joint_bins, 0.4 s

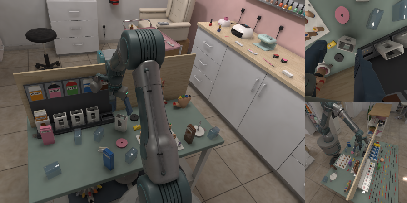R joints 26 34 100 -1 45 42, 537 -253 135, 1 -2 -100, 93 38 0, 73. Torso joints 157. Base. Camera -98 290 878, 46 -62 -63, -74 -67 12

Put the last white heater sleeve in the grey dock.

128 133 131 126 120 129 207 128 128 128 128
